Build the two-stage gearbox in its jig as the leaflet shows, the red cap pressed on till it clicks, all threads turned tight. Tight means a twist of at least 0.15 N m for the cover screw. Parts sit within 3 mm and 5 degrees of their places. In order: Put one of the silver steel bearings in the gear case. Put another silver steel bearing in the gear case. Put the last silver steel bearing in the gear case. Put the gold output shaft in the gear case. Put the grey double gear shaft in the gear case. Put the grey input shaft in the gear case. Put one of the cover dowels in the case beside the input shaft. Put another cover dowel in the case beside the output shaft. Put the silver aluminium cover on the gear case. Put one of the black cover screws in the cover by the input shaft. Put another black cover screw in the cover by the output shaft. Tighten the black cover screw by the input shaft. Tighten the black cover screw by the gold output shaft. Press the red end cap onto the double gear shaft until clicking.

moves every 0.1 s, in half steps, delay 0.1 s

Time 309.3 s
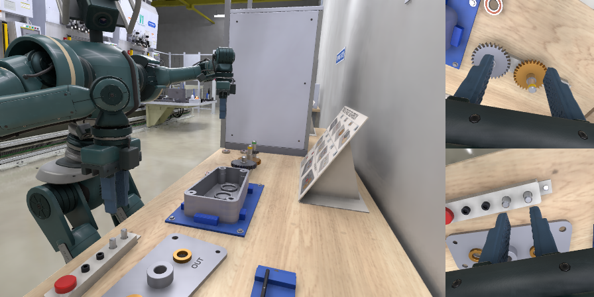C514 R450565373499600500528500596025e383525341 L501536508500600500502500600060e476490578

R507540505 L535540592502490500500
R500532502 L537538592502488500500
R500520500 L537540590500488500500
R500508498 L537540590500490500500
L537540590500490498500
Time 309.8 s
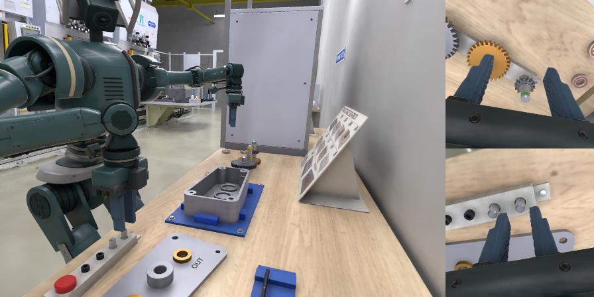C514 R450573373500600500528500596025e383527342 L512548536499600500491500600060e462497590

L537540592500490498500
L537540592502490500500
L537540590502490500500
L537540588500488498500
L535542590500486498500
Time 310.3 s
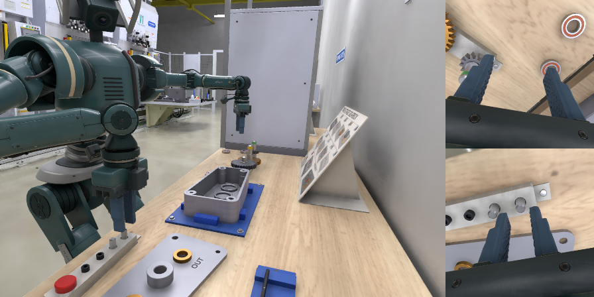C514 R450573373500600500528500596025e383527342 L522559562499600500480500598060e455499594

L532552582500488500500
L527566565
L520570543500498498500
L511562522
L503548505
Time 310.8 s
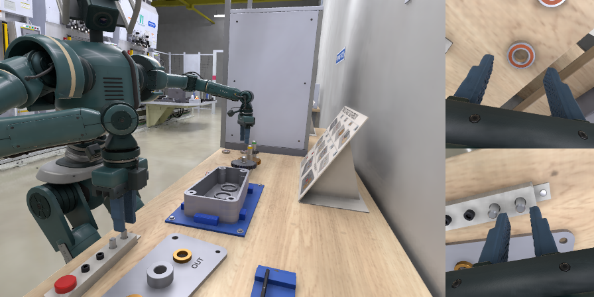C514 R450573373500600500528500596025e383527342 L527575575499600500476500597060e457502593

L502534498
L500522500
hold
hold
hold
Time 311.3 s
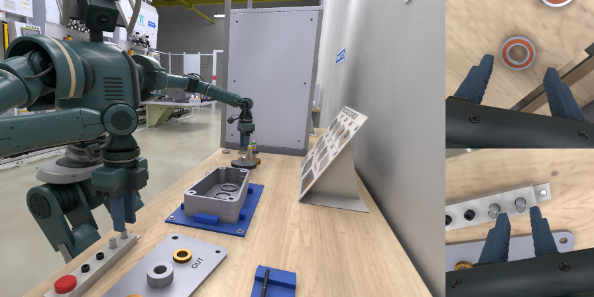C514 R450573373500600500528500596025e383527342 L527580575500600500476500597060e458503592

hold
L487496490500504500500
L471494479500510500500
L457492473500516500500
L456496471500518500500
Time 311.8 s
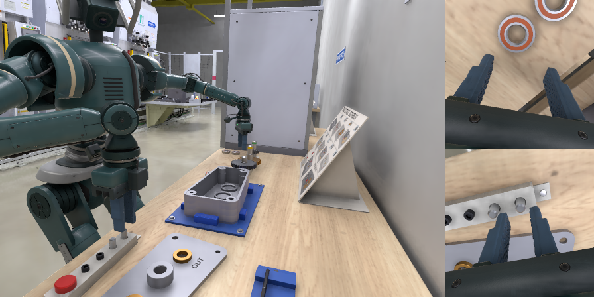C514 R450573373500600500528500596025e383527342 L521579571500600500483500599060e453502595

L468510481500512500500
L485524492
L494526497
L500520498
hold
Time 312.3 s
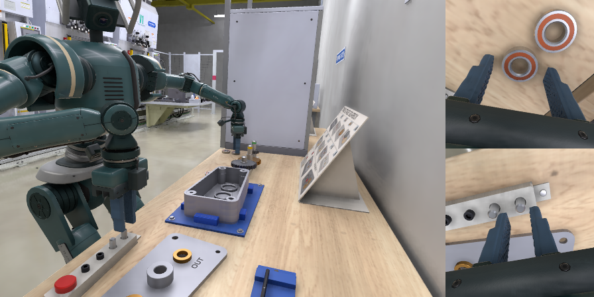C514 R450573373500600500528500596025e383527342 L517584568500600500489500599060e452502595

L500502500
L500500500500500500460
L500500500500500500460
L500500500500500500460
L500500500500500500460
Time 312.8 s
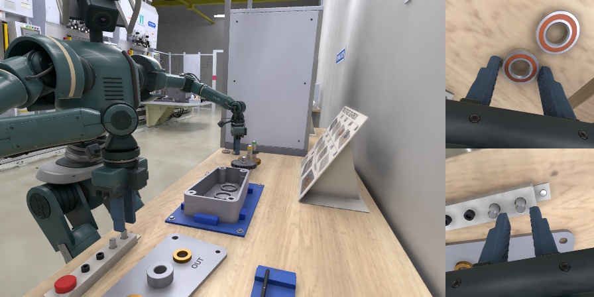C514 R450573373500600500528500596025e383527342 L517584568500600500489500599041e452502595

L500500500500500500490
L500500500500500500490
L500500500500500500490
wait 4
L500480500
L499456496
L497434477
L494426457
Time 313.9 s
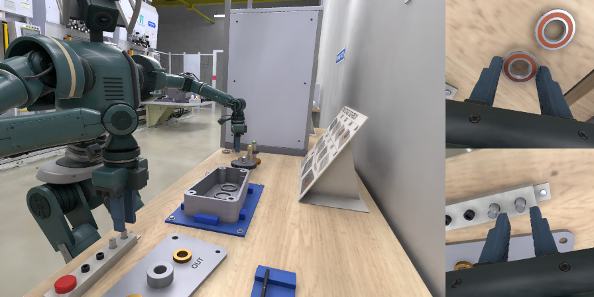C514 R450573373500600500528500596025e383527342 L517577567500600500489500599041e450501596

L492440430502502502500
L491462408502504502500
L491478396500506500500
L490486393
L488490393498502500500
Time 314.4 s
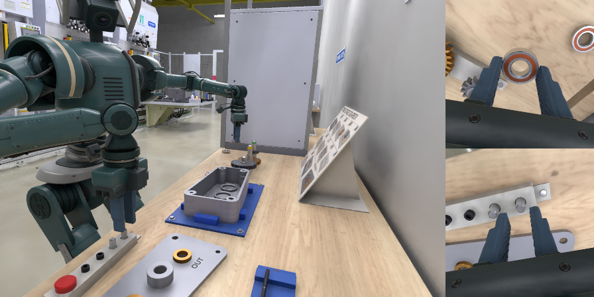C514 R450573373500600500528500596025e383527342 L515565544500600501492499600041e460501591

L490490393500504500500e560498462
L490490393500504502500
L490490393498504502500
L490492393498504500500
L490490393
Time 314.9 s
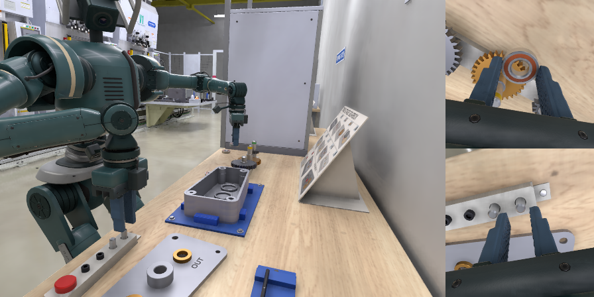C514 R450573373500600500528500596025e383527342 L512562515499600500495500600041e477502578

L490488393500502500500
L490488393500504500500e556494421
L490490393500504500500
L489490395498504500500
L490490393498504500500
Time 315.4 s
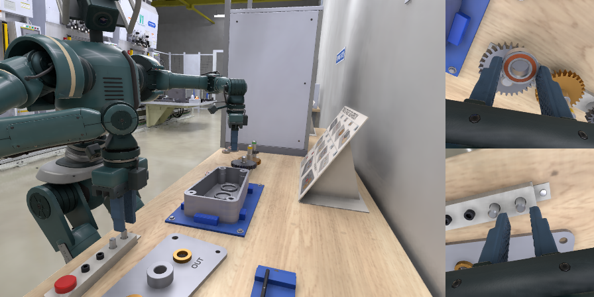C514 R450573373500600500528500596025e383527342 L509560485500600501498499600041e492502555

L490490393500504500500
L490496393500504500500
L489508397498504500500
L491538414
L495564437
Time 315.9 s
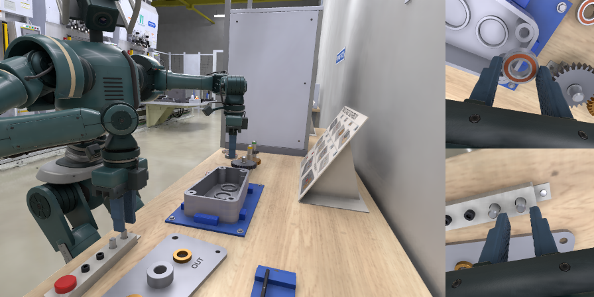C514 R450573373500600500528500596025e383527342 L507560456500600501502499600041e498504528

L497568463
L500556486
L500542498
L500528502
L500514502
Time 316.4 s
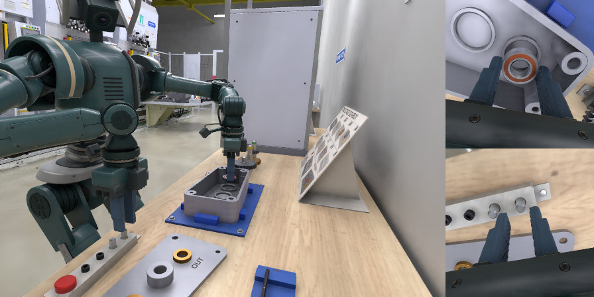C514 R450573373500600500528500596025e383527342 L506575449500600500502500600041e498511523

hold
hold
L500500500
L500502500
L500508500
L502514502502502500500
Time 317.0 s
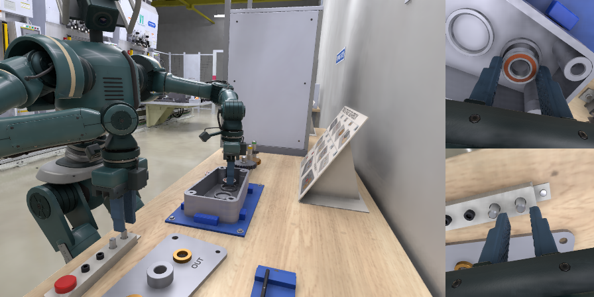C514 R450573373500600500528500596025e383527342 L506577449500600500502500600041e498511523

L502512502502508500500
L500508500500516500500
L498510500500524500500
L500514500500528500500
L500512498500526500500
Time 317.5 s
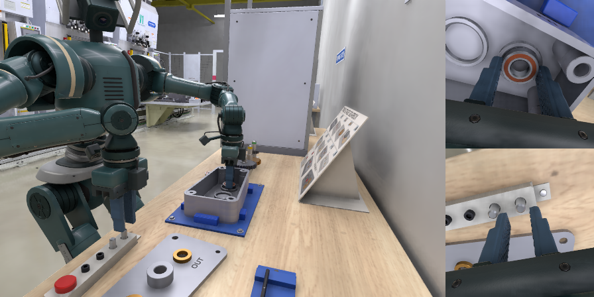C514 R450573373500600500528500596025e383527342 L506581449500600501521499598041e497513522

L500508500500518500500
L500506500500510500500
hold
hold
L500506500500500498510
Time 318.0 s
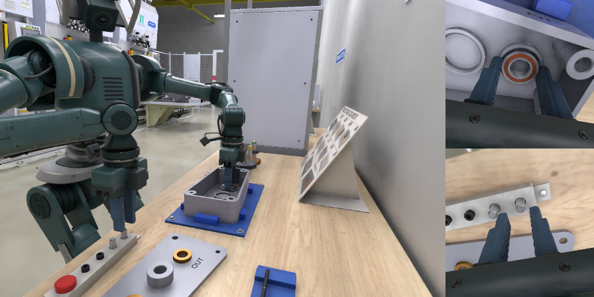C514 R450573373500600500528500596025e383527342 L506581449500600501528500596041e497513522

L500506500500500498509
hold
hold
L501502504
L501488504
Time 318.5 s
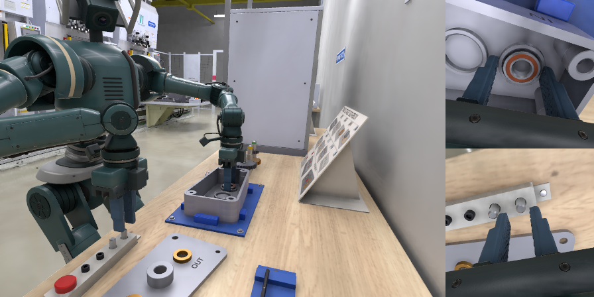C514 R450573373500600500528500596025e383527342 L506581449501600501528499596050e497513522

L499468504
L497440506
L491426517500500500510
L481438544
L469462570
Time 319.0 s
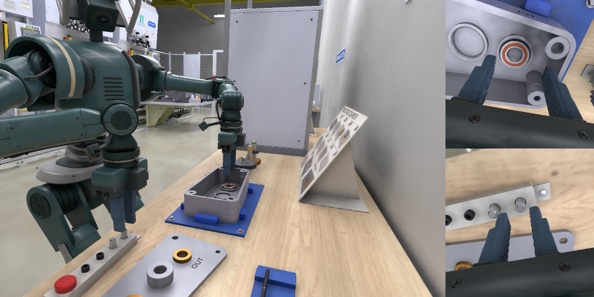C514 R450573373500600500528500596025e383527342 L503566456501600500528499596060e498506528

R500500502 L463486584e491482586
L461504587e485490587
L459510589502500502500
L461514587
L467534574
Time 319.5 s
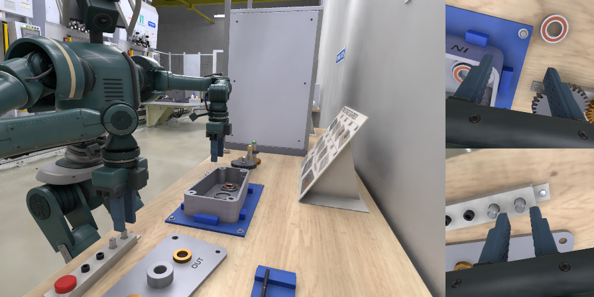C514 R450573374500600500528500596025e383527342 L493566478500600501528499596060e493504552

L473550557
L485552534
L494544513
L499534504
L500524500
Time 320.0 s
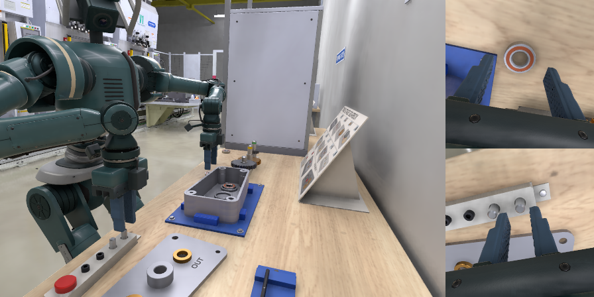C514 R450573373500600500528500596025e383527342 L489578486500600501528499596060e489509560

L500514500
hold
hold
hold
L500506498
L500514498
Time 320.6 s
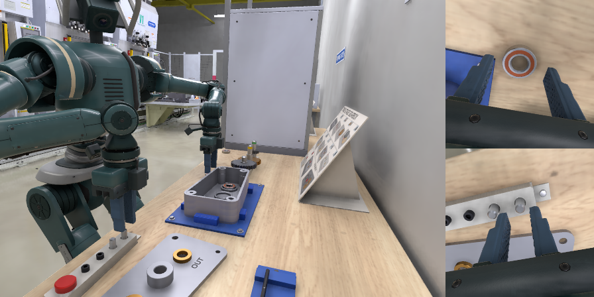C514 R450573374500600500528500596025e383527342 L489581486500600501528499596060e489510559

L500518500
L500516500
L500510500
hold
hold
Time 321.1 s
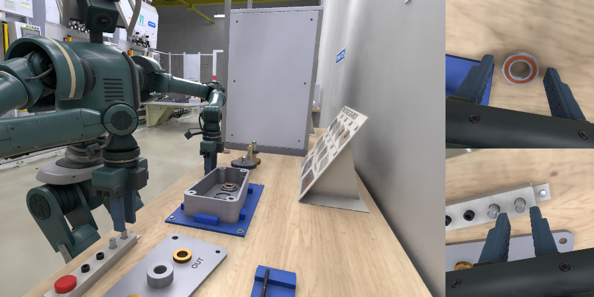C514 R450573374500600500528500596025e383527342 L489584486500600501528499596060e489512559

L500498500500500500460
L500500500500500500460
L500500500500500500460
L500500500500500500460
L500500500500500500490
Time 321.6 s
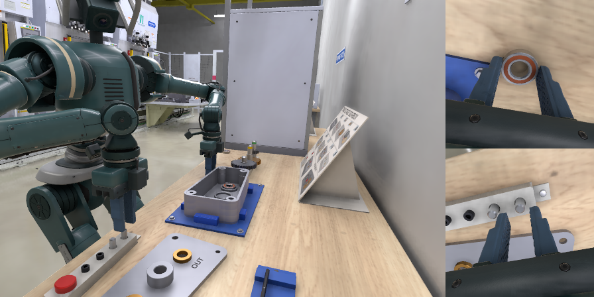C514 R450573374500600500528500596025e383527342 L489584486500600501528499596041e489512559

L500500500500500500490
L500500500500500500490
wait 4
L500480500
L501458496
L502436484
L503422466500502500500
L505430440500506500500
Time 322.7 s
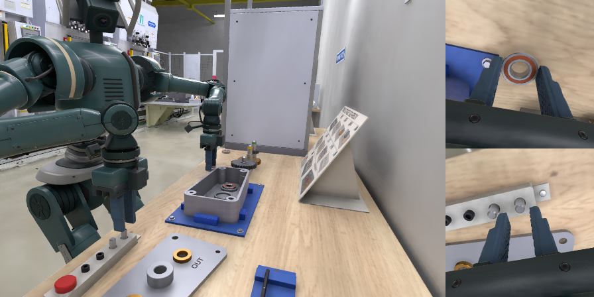C514 R450573374500600500528500596025e383527342 L490573483500600501528499596041e491507556

L506448418500510500500
L508468404500512500500e530480407
L511484399500512500500
L511494397500512500500
L509496396498512500500
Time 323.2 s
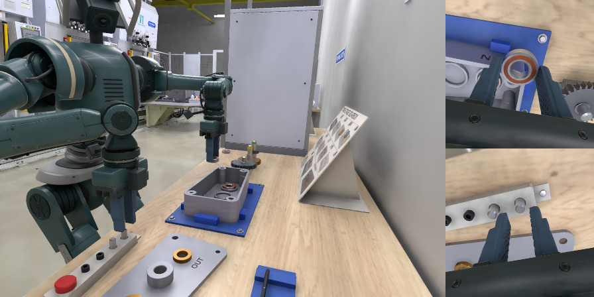C514 R450573374500600500528500596025e383527342 L493563456500600502538499592041e498503530

L509494396498512500500
L509494396498512500500
L511498397498512500500
L511504399498512500500
L509526410498510498500
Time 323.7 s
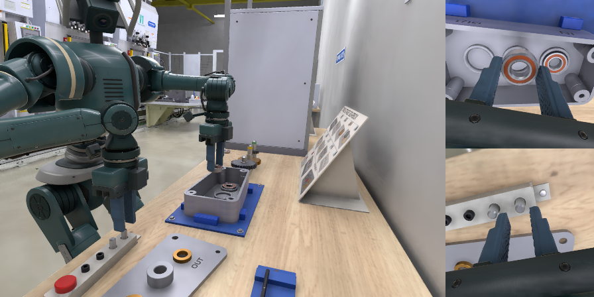C514 R450573374500600500528500596025e383527342 L495562430499600501548499588041e495503502

L509548428498506498500
L506556458500504500500
L504552484
L503542496
L500528500
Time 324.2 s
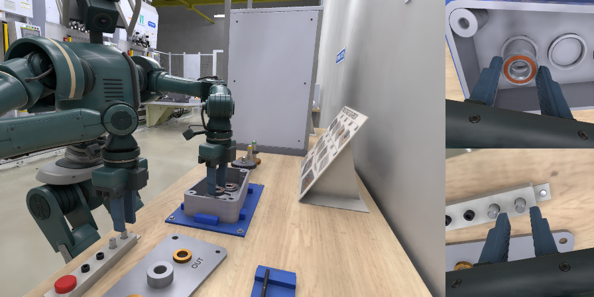C514 R450573374500600500528500596025e383527342 L497574417500600501552499585041e490510491

L500514500
hold
hold
hold
L502506502
L502512502498498498500
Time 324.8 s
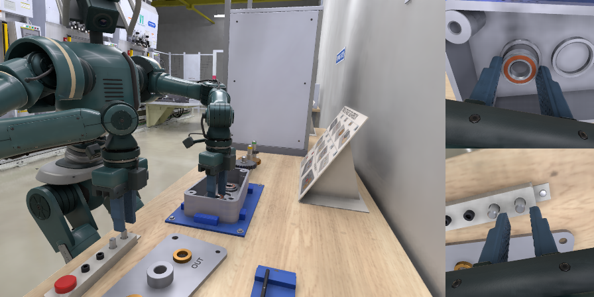C514 R450573374500600500528500596025e383527342 L496577417500600501552499585041e490511491

L502512502498492498500
L500510502500486500500
L500512500500476500500
L498514498500470500500
L500512500500474500500
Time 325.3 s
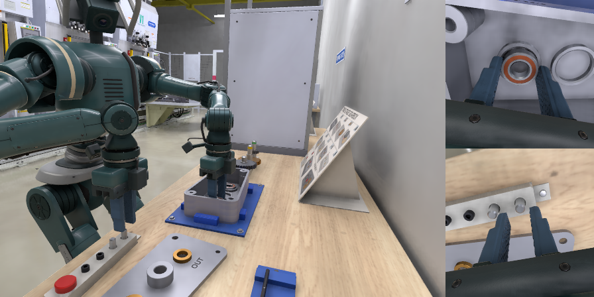C514 R450573374500600500528500596025e383527342 L497580417501600500539499592041e490513491

L500508500500482500500
L502506500500490500500
hold
hold
L500506500500500500510
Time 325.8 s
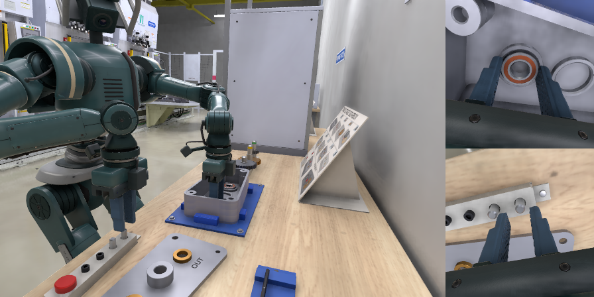C514 R450573374500600500528500596025e383527342 L497581417500600501528499596041e490513491

hold
L500506500
hold
L500494500
L500476502
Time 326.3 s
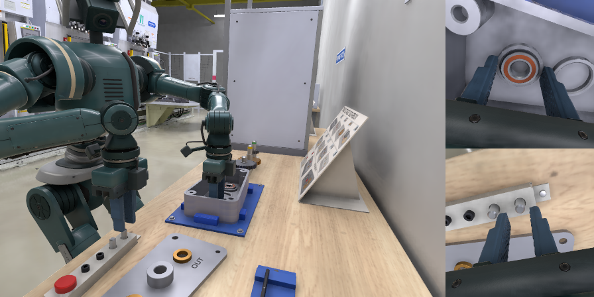C514 R450573374500600500528500596025e383527342 L497581417500600501527499596051e490513491

L500450512
L501430533
L505436559500498500509
L505462586500494500500
L505484600500492500500
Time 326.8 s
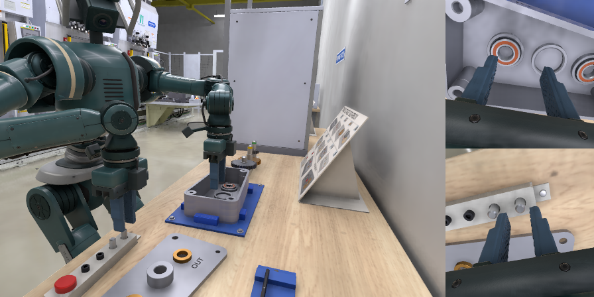C514 R450573373500600500528500596025e383527342 L497567427501600500526499596059e496505505

L507494606500492500500
L506500608502492502500
L506502608502492502500
L507502606502492500500
L506500608502492500500
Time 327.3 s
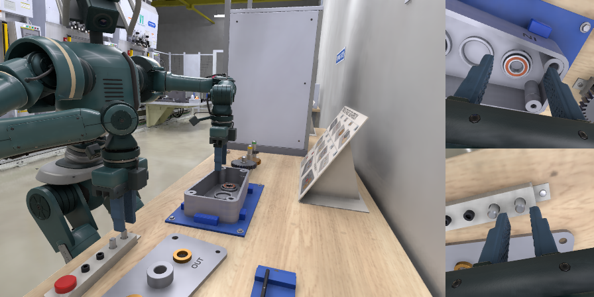C514 R450573374500600500528500596025e383527342 L499566456501600500519500598060e498504534

L506500608502492500500
L507500606500492502500
L505502606500492502500
L504502608502492500500
L506500608502492500500e446488593
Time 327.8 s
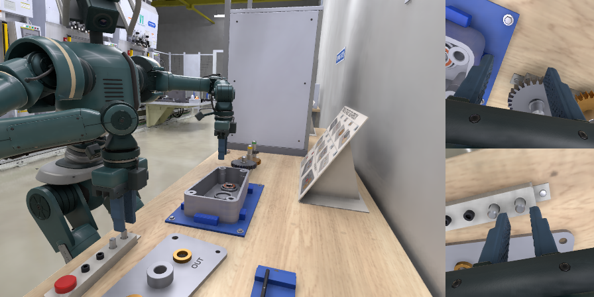C514 R450573374500600500528500596025e383527342 L500566489500600500510500599060e488504563

L507500606502492500500
L507500606502492500500
L505500606502494500500
L507498604500494500500
L507500604500492500500
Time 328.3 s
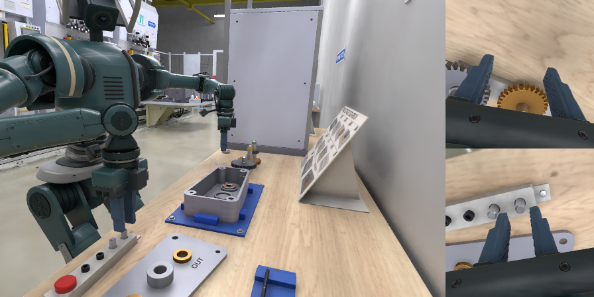C514 R450573374500600500528500596025e383526342 L501565515500600500504500600060e468502585

L507500606502492502500
L507500606502492502500
L505500604500492500500
L505498604500492500500
L507500606502492500500
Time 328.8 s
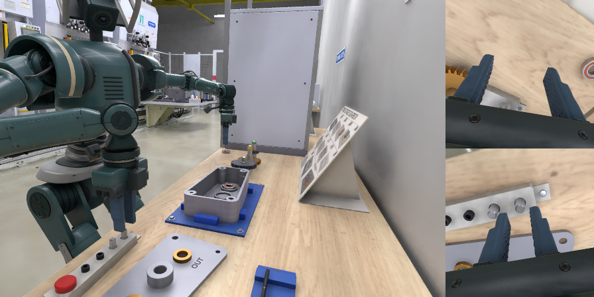C514 R450573374500600500528500596025e383526342 L503565545499600500497500600060e447500597

L507502606502490500500e443498518
L506514598500492500500e456502514
L506536584500494500500e473500508
L505552561e490500502
L504554531e504500501
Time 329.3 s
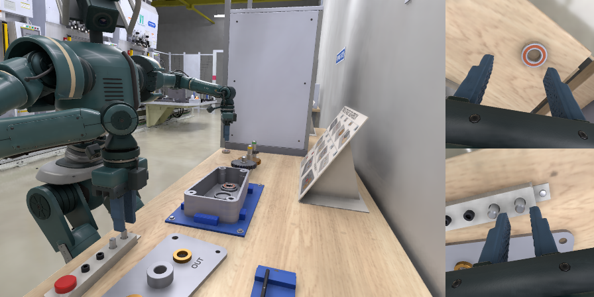C514 R450573374500600500528500596025e383527342 L504571571499600500489500599060e437499600

L501546510e510502499
L500534502e510502499
L500522500e506502499
Le504500501
hold
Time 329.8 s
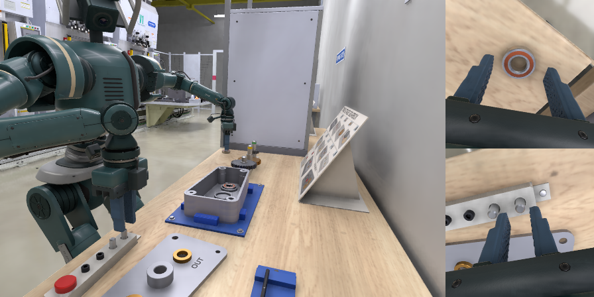C514 R450573374500600500528500596025e383527342 L504580574499600500490500599060e439500600

hold
hold
L502506500
L502514498
L502518498
L502516500
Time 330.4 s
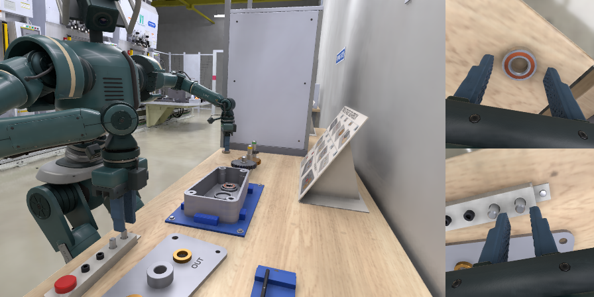C514 R450573374500600500528500596025e383527342 L505582573499600500490500599060e440500599

L500510500
hold
hold
L500498500500500500460
L500500500500500500460
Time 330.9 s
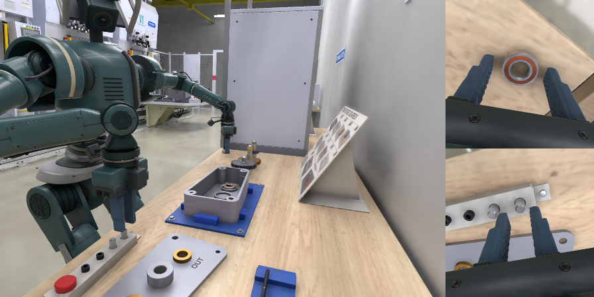C514 R450573374500600500528500596025e383527342 L505584573499600500490500599056e441500599

L500500500500500500460
L500500500500500500460
L500500500500500500490
L500500500500500500490
L500500500500500500490
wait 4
L500478500
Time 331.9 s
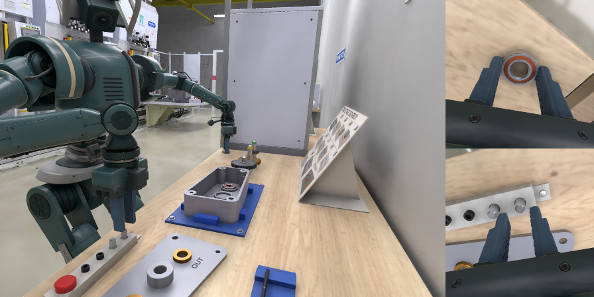C514 R450573374500600500528500596025e383527342 L505584573499600500490500599041e441500599

L499456494
L498440469
L499436441
L498454417500502500500
L497478398500504500500
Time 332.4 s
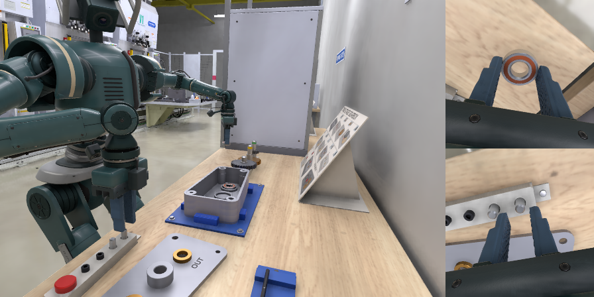C514 R450573374500600500528500596025e383527342 L504570562499600500490500600041e441500599

L496490390
L496492390500502500500
L496492390500504500500e573504468
L496492390e579500461
L496492390498502500500e580500449
